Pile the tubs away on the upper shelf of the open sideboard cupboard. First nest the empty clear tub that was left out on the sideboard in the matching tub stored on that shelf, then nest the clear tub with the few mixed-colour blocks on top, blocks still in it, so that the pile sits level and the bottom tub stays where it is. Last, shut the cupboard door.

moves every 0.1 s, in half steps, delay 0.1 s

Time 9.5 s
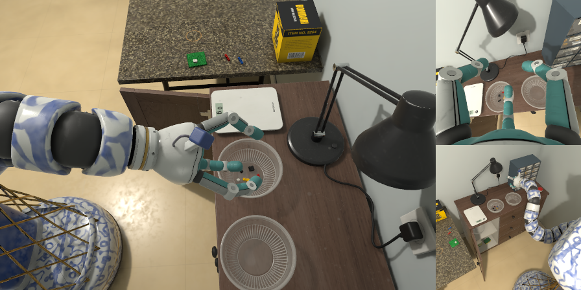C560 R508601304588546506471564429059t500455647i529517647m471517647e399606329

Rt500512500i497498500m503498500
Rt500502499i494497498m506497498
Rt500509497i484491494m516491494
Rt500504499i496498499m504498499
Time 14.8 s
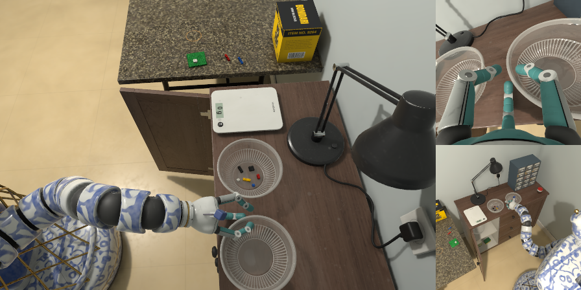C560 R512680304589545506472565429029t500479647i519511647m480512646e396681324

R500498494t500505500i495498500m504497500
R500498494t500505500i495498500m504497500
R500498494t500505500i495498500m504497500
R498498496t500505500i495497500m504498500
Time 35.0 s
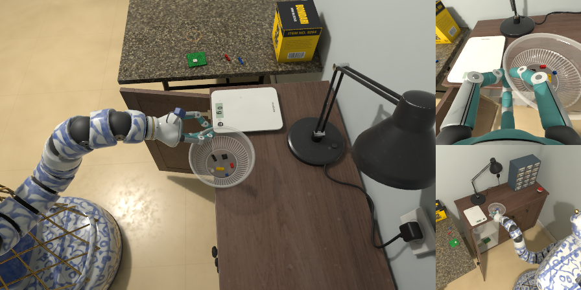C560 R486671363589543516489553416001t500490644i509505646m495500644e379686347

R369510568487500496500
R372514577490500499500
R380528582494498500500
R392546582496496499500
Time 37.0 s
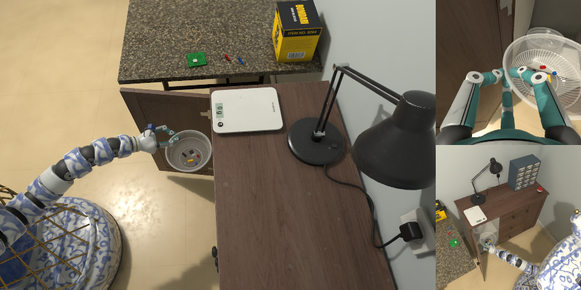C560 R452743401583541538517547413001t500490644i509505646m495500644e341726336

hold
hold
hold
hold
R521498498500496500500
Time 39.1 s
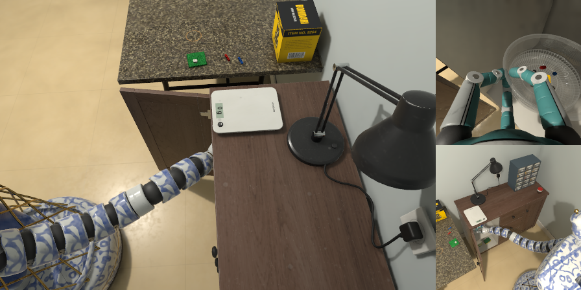C560 R513750398563542565544550425001t500490644i509505645m495500644e411719318

R503526500506500514500t500511494i482490488m516494489
R501512501t500507496i487493492m510497493
R500506500t500499500i498499498m499504499
Rt500493502i505503501m490509502
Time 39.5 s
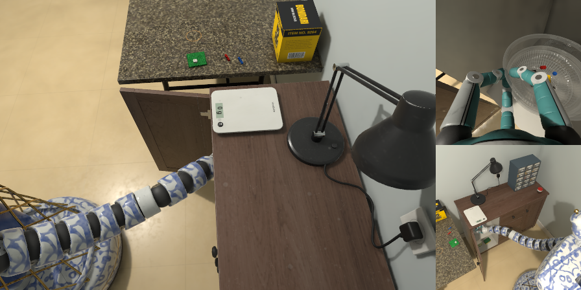C560 R514755398559544567540556428001t500490644i509505646m495500644e415718317

Rt500493502i507503501m490509503
Rt500494502i506502501m490509504
Rm494505502
Ri501501500m499501500
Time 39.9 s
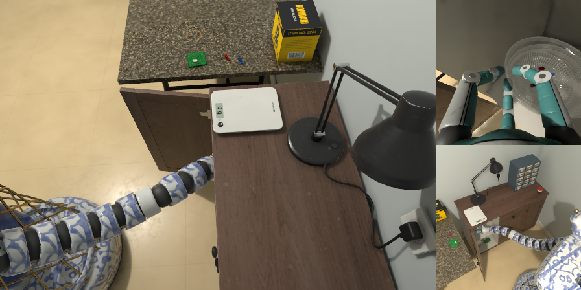C560 R514756398559545567540556428018t500483646i515509647m485508646e415718317

hold
Ri499500500
hold
hold
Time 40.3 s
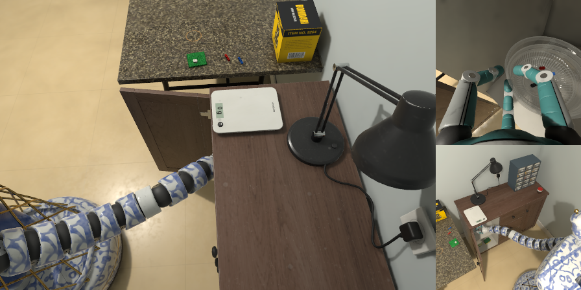C560 R514756398559545567540556428021t500482647i516509647m484509647e415717317

R499494504500502500500t500497500i503501500m497501500
R499490510500506500500
R498484517500510500500m498501500
R498482523500514500500i501501500
R498482528499518499500
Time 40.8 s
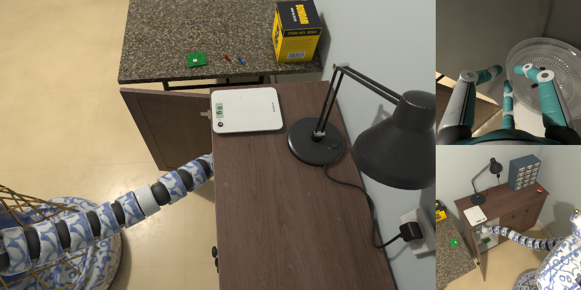C560 R514755399561545566538556427026t500479647i518510647m482510647e415717319

R501484534499522499500
R502488538499522499500
R505492535501522499500
R503502525501516499500
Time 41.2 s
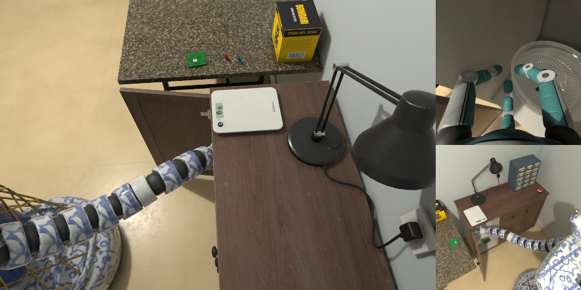C560 R515753403567545559530556423027t500479647i518511647m482510646e412716325

R499516516
R497526509
R496528504
R497524503
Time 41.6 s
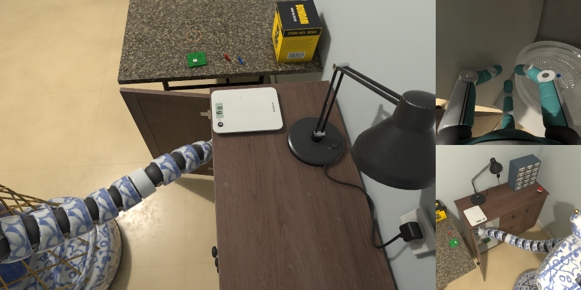C560 R515755406571545555525556421027t500479647i518511647m482510646e411715330

R497520500
hold
R497506500
R497492500
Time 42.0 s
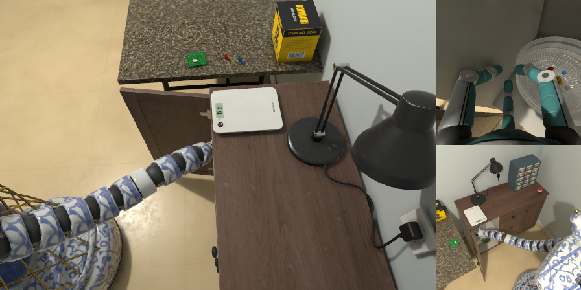C560 R515758407571544554525556421027t500479647i518511647m482510646e412716330

R496482496
R482472478
R466468454497500500500
R452468432499498499500
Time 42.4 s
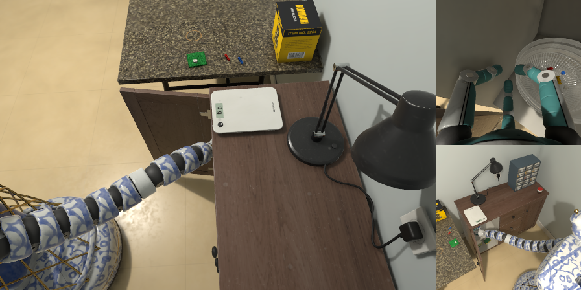C560 R514756406571545554525556421027t500479647i518511647m482510646e411716329

R443472421496498499500e447548422
R438478414e444546414
R437478413497496497500e445542409
R433486408497496500500e445540407
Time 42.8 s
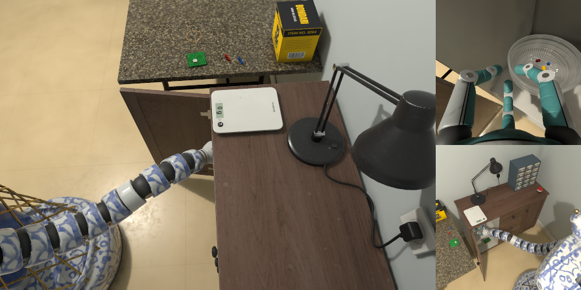C560 R507751395571545554526555420027t500479647i518511647m482510646e402723319

R434482413497496500500
R443486424497496500500
R456484442
R472492463499498499500
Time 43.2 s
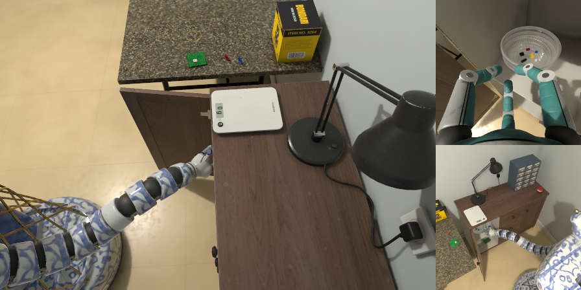C560 R497749381570546554527554420027t500479647i518511647m482510646e393729306

hold
R494496492
R497498497
hold
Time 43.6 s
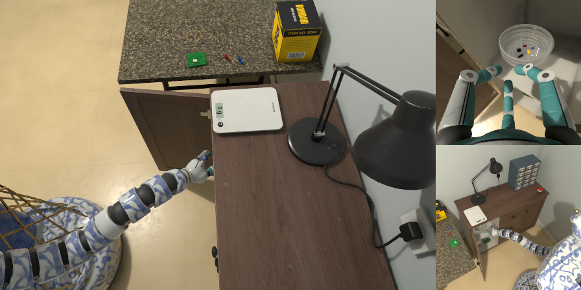C560 R493748376570546555528553420027t500479647i518511647m482510646e390730301

hold
R489482512497504500500t500506500i495497500m504498500
R477462525496508502500
R459430544492514503500t500506500i495497500m504498500e471472569
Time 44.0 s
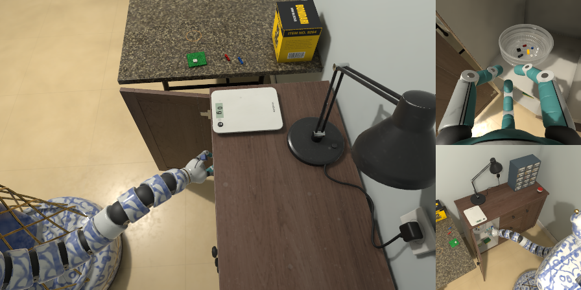C560 R493748376570547554527552419022t500482647i516510647m483510647e390730301

R446406557489520503500t500506500i495497500m504498500e464458593
R437390564487524505500t500505500i495497500m504498500e462446610
R432386565486528506500m504497500e461436620
R430378568487528507500t500502499i498499499m501499499e466428625
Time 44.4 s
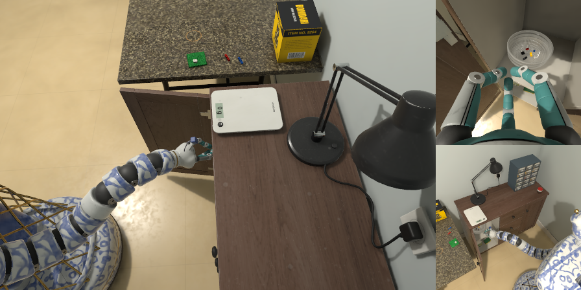C560 R485734385574551544518548414009t500489647i511506647m488507647e385725314

R430380568487528507500t500505498i494497497m505497497e471420629
R428382570487528507500t500501500i499499500m502499500e474416629
R428382570486528509500t500499501
R428380573486528509500
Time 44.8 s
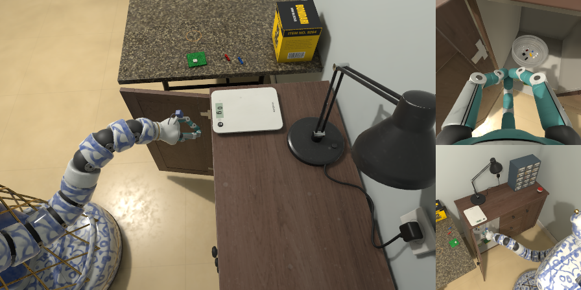C560 R474717395577557530504543410003t500491646i508505646m491505646e380714332

R430382577488528510500t500499500
R431392584488526510500
R436402591488524510500
R445422599488522510500
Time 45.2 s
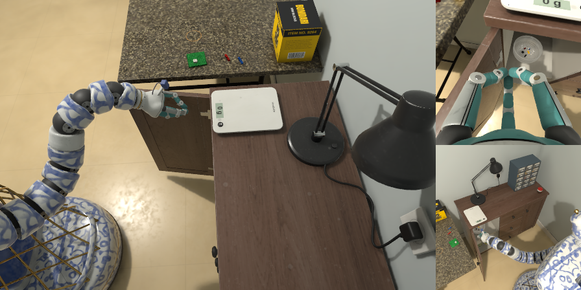C560 R464699406577562515489536408004t500490647i509505647m491505646e376698354

R452440603490520510500
R462458613492516509500
R469480617493514510500
R477494608495510509500
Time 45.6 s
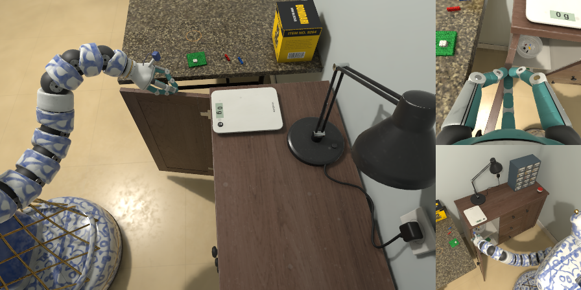C560 R457690423575566503477530408004t500490647i509505647m491505646e371681374

R485502591497506506500
R490506560499502504500
R495502534
hold
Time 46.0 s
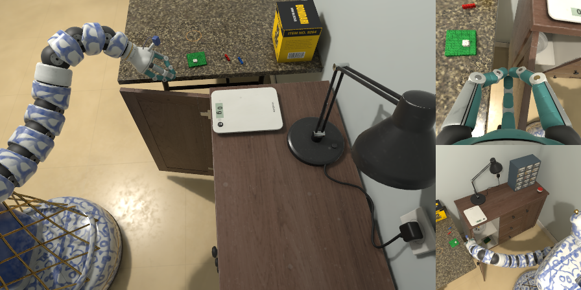C560 R455690436572569498472527408004t500490647i509505647m491505646e369669387

hold
hold
hold
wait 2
R500498497
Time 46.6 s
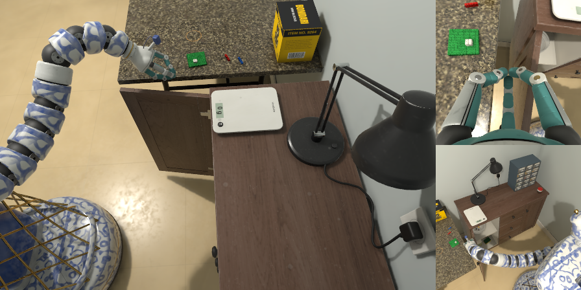C560 R454691437572569499472527408004t500490647i509505647m491505646e369669388

hold
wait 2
R497510497
R496526496
R494548494500502500500
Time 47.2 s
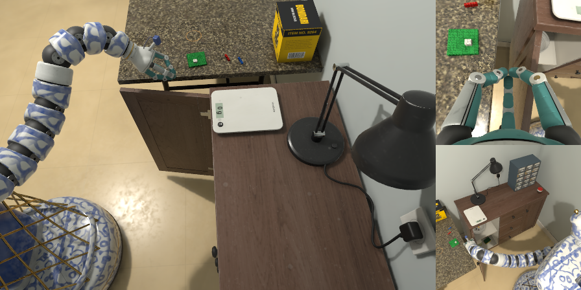C560 R455692437572569499472527408004t500490647i509505647m491505646e370669388

R493564490
R490568482
R488564472501500501500
R485546455504500498500
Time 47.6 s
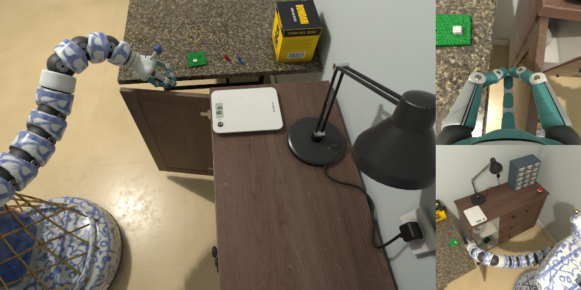C560 R454701435572569498472527408004t500490647i509505647m491505646e369675386

R483528437506500497500
R482518417508502494500
R485516403510502490500i499504500
R490512394511502488500i499505500e471582414
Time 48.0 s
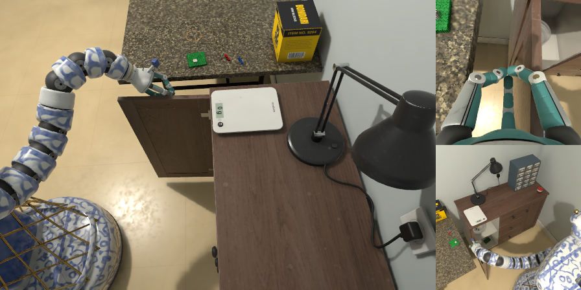C560 R451706428573569500472530409005t500490647i510501646m491505646e366685378

R497510390510500487500e463576420
R507506388510502487500i500502500e459564428
R515508388507502487500e464558430
R525508389505502489500
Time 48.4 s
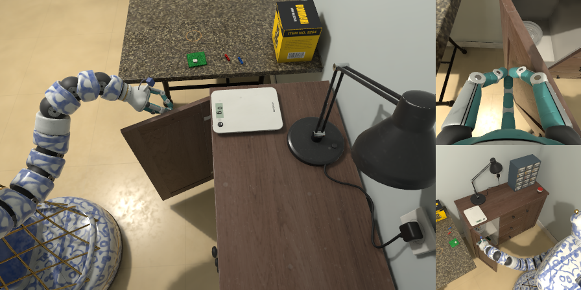C560 R451707410577563505475538411005t500490647i509505646m491505646e361697365

R535508393504502487500
R544506398504500487500
R553506401502500486500i500500501
R558502407502500486500
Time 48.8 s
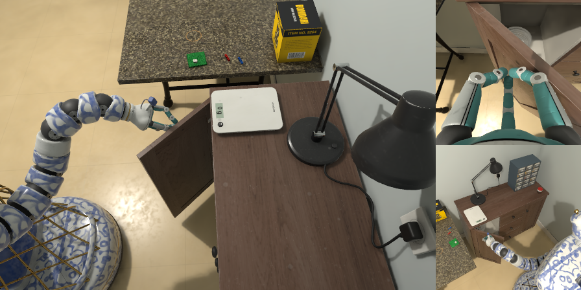C560 R457709393581558506477542412004t500490647i508505646m491505646e359705354

R563504408500502486500
R570506415500502486500
R574502422500500486500
R576502429500500486500i501500500
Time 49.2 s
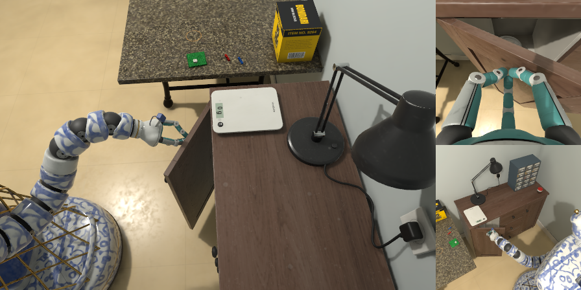C560 R467709379585552506480544412004t500490647i508505647m491505646e364711343

R575502439497500486500
R568500449495500487500
R558502459497500489500
R550500468498500490500
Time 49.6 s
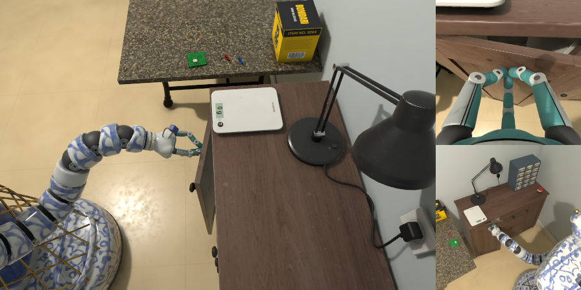C560 R479710370589546505483544412005t500490647i509505647m491505646e371714335

R543500475498500493500
R533502482498500496500
R524502487498500496500
R513500493
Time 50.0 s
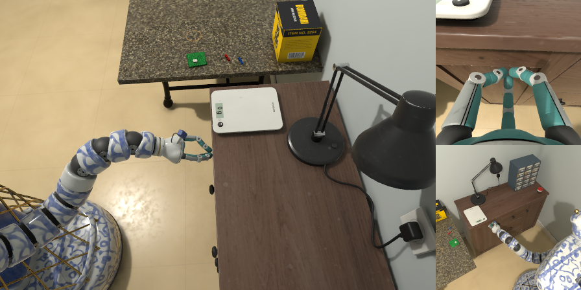C560 R486710366590543505484543411005t500490647i509505647m491505646e375715332

R506498497
hold
hold
hold
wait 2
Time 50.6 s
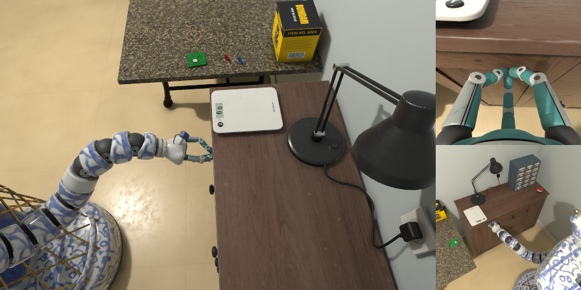C560 R488710365591542505485543411005t500490647i509505647m491505646e376716331

hold
R497498503
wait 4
R486498500t500488500i510506500m490506500e496504493
R472496498t500481500i521512500m480512500
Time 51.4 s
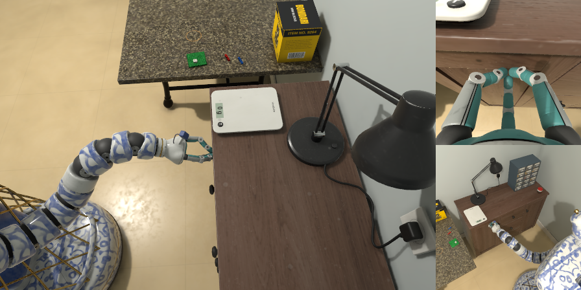C560 R487710365591542505485543411005t500490647i509505647m491505646e376716331

R452494498t500470500i529517500m471517500
R438494496t500468501i533519500m467519500
R428492498t500460500i534520500m466519500
R422490498500500500500t500460499i534520499m466520499
